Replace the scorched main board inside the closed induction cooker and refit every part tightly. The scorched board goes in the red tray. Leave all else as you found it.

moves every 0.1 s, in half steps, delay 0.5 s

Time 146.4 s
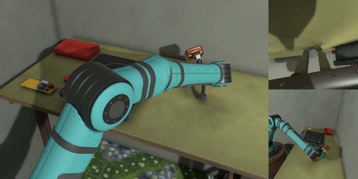C537 R548660484449555566421500439023

hold
hold
hold
R500492496
R507482488
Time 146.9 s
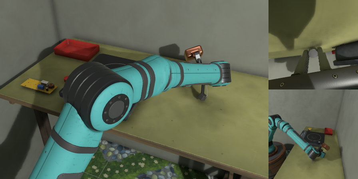C537 R548660484449555566421500439023

R512466481
R516450476
R517436479497514497500
R521426485490540494500
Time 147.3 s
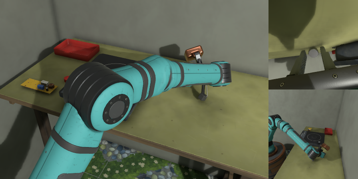C537 R548660484449555566421500439036

R518424492484568491500
R514432497478590491500
R509446499475596492500
R503460499476588495500
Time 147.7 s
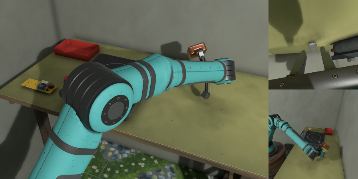C537 R550655481449555566421500439036

R499470497479578498500
R495476496481570499500
R493478495482568501500
R489482496484564502500
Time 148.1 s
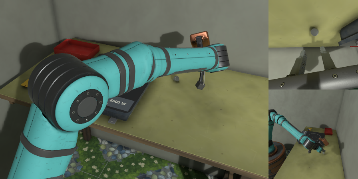C537 R553642480486566574401499483036

R487488495485564505500
R483490493484564507500
R482490491486568509500
R478490491485572511500
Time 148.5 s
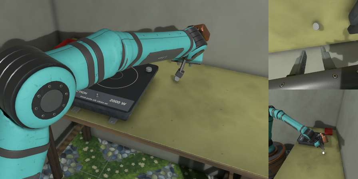C537 R553638479515574566403499523036

R476494490486576514500
R470498490486590520500
R462502487488604525500
R453502488492612531500
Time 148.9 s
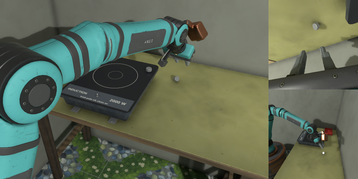C537 R551636478536581546423499563036

R449502488496616533500
R445500491502616533500
R444500495506616533500
R441500498511616532500
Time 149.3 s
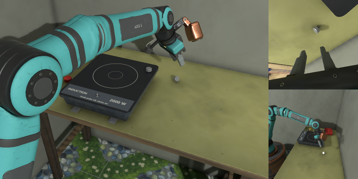C537 R547635477543588521458499591036

R437500501516614530500
R431502505522614526500
R431500507526612521500
R430502509524594516500
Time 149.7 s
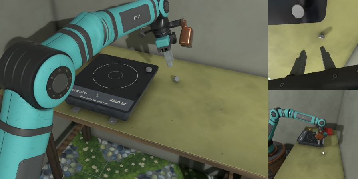C537 R536636476528596492536498593036

R437506507519570512500
R457506504510538506500
R480502501505516504500
hold
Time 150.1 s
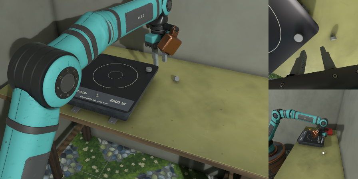C537 R525636477506600493588498547036

hold
hold
hold
R499496497
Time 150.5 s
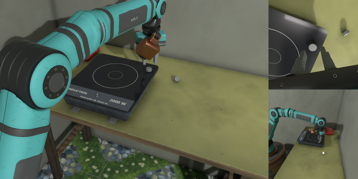C537 R517637478501600500599499517036

hold
R500496496
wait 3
R501518498
R501538498
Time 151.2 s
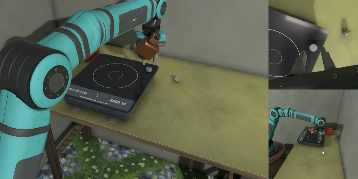C537 R517637478500600500599500517036

R501548498
R501536498
R499520497
hold
hold
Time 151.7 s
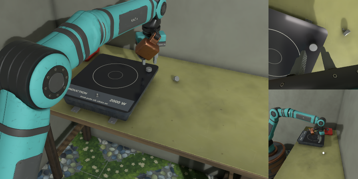C537 R517638478500600500599500517036

hold
R501496498500500500464
hold
hold
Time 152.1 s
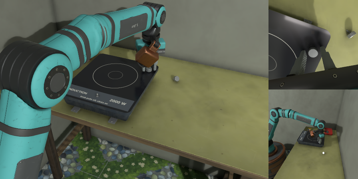C537 R517646478500600500599500517036

hold
R501496498500494500500
R501496498500456500500
R501496498500412500500
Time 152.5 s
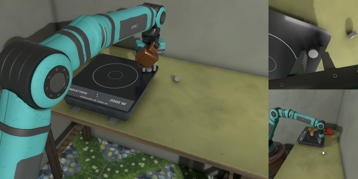C537 R517646478500600500599500517024

R501496498500380500500
R501496498500370500500
R501496498500368500500
R501496498500368500500
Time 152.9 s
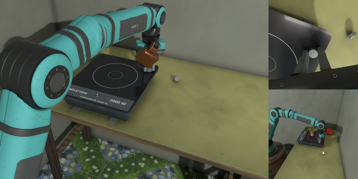C537 R517646478500600500598500519023

R501496498500368500500
R501496498500368500500
R501496498500368500500
R501496498500368500500
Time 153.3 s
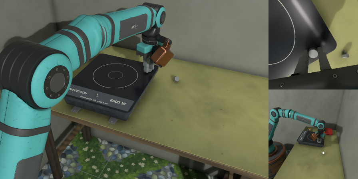C537 R517646478500600500554500584023

R501496498500368500500
R501496498500368500500
R501496498500368500500
R501496498500368500500
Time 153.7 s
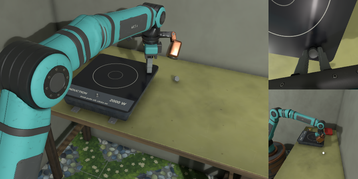C537 R517646478500600500475500597023

R501496498500368500500
R501496498500368500500
R501496498500368500500
R501496498500368500500
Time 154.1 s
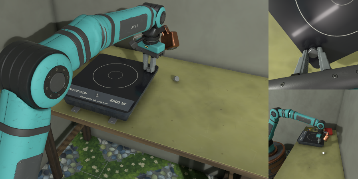C537 R517646478500600500413500549023

R501496498500368500500
R501496498500368500500
R501496498500368500500
R501496498500368500500
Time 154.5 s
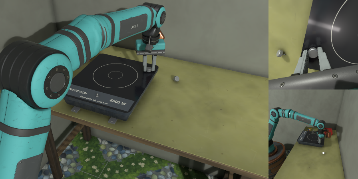C537 R517646478500600500405500470023

R501496498500368500500
R501496498500368500500
R501496498500368500500
R501496498500368500500
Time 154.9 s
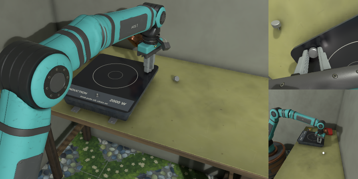C537 R517646478500600500457500410023

R501496498500396500500
R501496498500440500500
hold
hold
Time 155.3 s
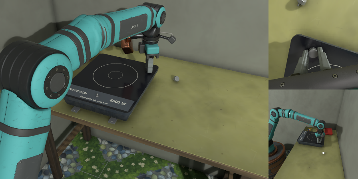C537 R517646478500600500536500407023

hold
R501496498500500500510
R501496498500500500508
hold
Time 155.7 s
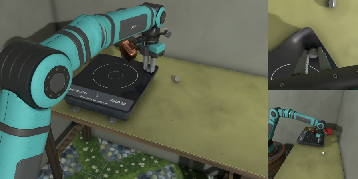C537 R517646478500600500574500433023

hold
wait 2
R499498497500510500500
R499498497500550500500
R499498497500592500500
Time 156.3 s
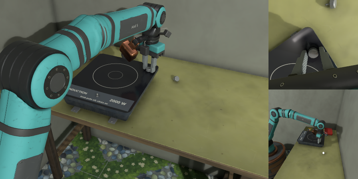C537 R517646478500600500574500433031

R500496496500620500500
R500496496502628501500
R501496496503632499500
R501496498502632501500
R501498498500632500500
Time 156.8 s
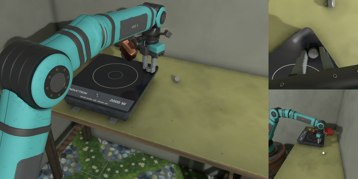C537 R517646478500600500568500426031

R499498497500630500500
R499496497500630500500
R499496497502632501500
R501496498502632501500
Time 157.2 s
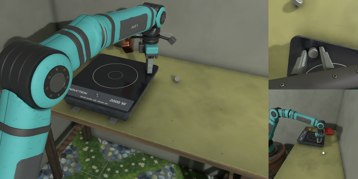C537 R517646478500600500487500401031

R501498498500632500500
R499496497500630500500
R499496497500630500500
R499496497501630498500
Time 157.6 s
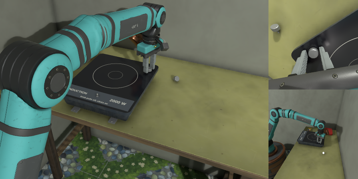C537 R517646478500600500419500441031

R501498498500632500500
R501498498500632500500
R501498498500632500500
R499496497500630500500
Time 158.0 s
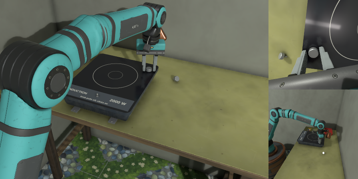C537 R517646478499600500402499519031

R499496497500630500500
R500496496500630500500
R501498496500632500500
R499498497500632500500
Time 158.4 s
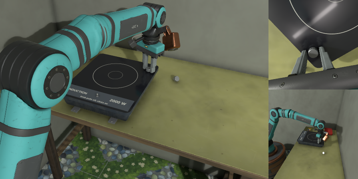C537 R517646478500600500447499585031

R499498497499626502469
R499496497499590502500
hold
R501496498500514500500
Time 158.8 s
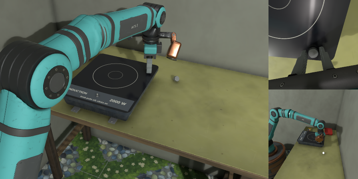C537 R517646478500600501515499599031

R501496498500496500500
R501496498500458500500
R501496498500414500500
R501496498500382500500
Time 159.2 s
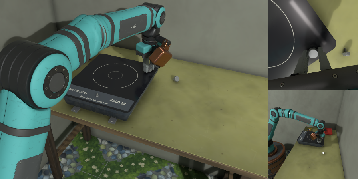C537 R517646478500600500581500559023

R501496498500372500500
R501496498500370500500
R501496498500368500500
R501496498500368500500
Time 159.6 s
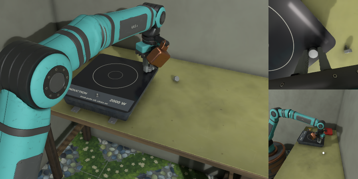C537 R517646478500600500578500563023

R501496498501368498500
R501496498501368498500
R501496498501368498500
R501496498501368498500
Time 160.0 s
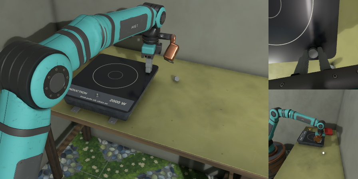C537 R517646478500600500504500600023

R501496498501368498500
R501496498501368498500
R501496498501370498500
R501496498501370498500
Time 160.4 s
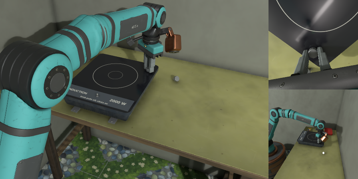C537 R517646478500600500437500578023

R501496498501368498500
R501496498500368500500
R501496498502368501500
R501496498502370501500
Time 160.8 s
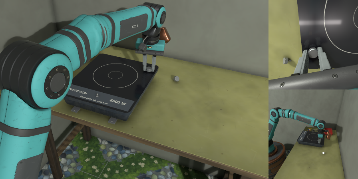C537 R517646478500600500400500497023

R501496498500370500500
R501496498500370500500
R501496498500368500500
R501496498500368500500
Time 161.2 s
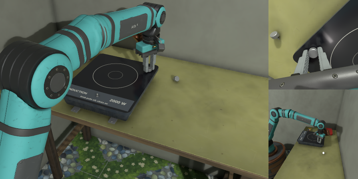C537 R517646478500600500426500432023

R501496498500370500500
R501496498500402500500
R499496497500446500500
hold
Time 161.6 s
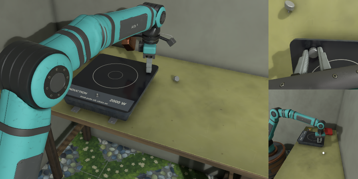C537 R517646478500600500508500400023

R501496498500496500500
hold
hold
R501496498500500500510
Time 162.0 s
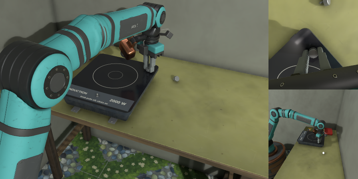C537 R517646478500600500569500427023

R501496498500500500508
R499496497500502500500
R500498496500532500500
R500498496502576501500
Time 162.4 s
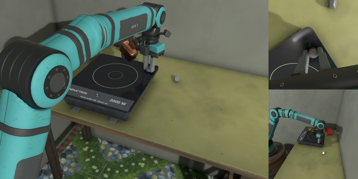C537 R517646478500600500574500433023

R501498498502614501500
R501496498500628500500
R499496497500632500500
R499496497500632500500
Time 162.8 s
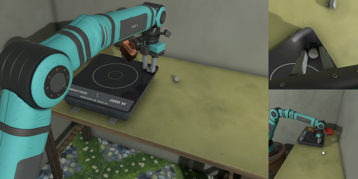C537 R517645478500600500571500430031

R499496497502632501500
R501496498502630501500
R501498496500630500500
R500498496500630500500
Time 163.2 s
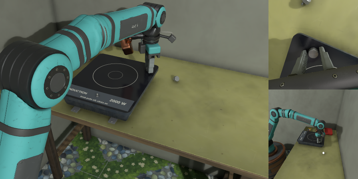C537 R517646478500600500506500400031

R499498497500632500500
R499496497501632498500
R501496498501632498500
R501496498501630498500
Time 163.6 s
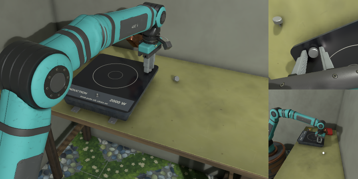C537 R517645478500600500439500421031

R501496498502630501500
R499496497500630500500
R499498497500632500500
R499498497500632500500
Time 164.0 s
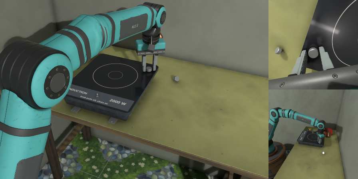C537 R517646478500600500400500501031

R501498498500632500500
R501496498500630500500
R499496497500630500500
R499496497500630500500
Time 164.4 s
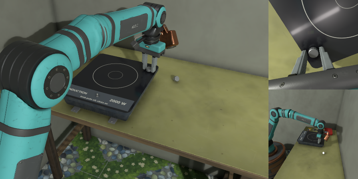C537 R517645478500600500425500566031

R499496497500632500500
R501498498500632500500
R501498498500606500469
R501498498500562500500
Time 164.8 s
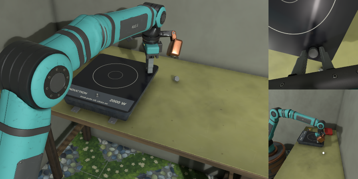C537 R517646478500600500507500600031

R501496498500524500500
hold
R501496498500476500500
R501496498500432500500
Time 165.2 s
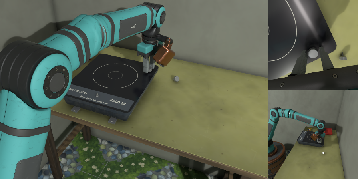C537 R517646478500600500570500571031

R501496498500392500500
R501496498500374500500
R501496498500370500500
R501496498500370500500
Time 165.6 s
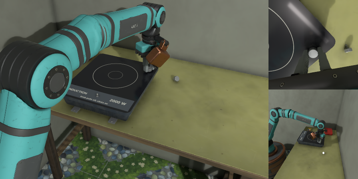C537 R517646478500600500580500560023

R501496498500368500500
R501496498500368500500
R501496498500368500500
R501496498501370498500
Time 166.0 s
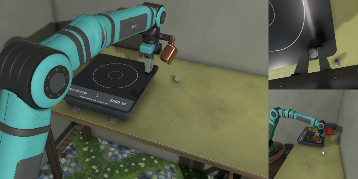C537 R517646478500600500532500595023

R501496498501370498500
R501496498501368498500
R501496498500368500500
R501496498500368500500
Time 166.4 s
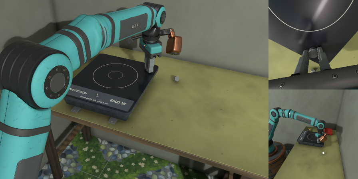C537 R517645478500600500444500583023

R501496498500370500500
R501496498502370501500
R501496498502368501500
R501496498502368501500
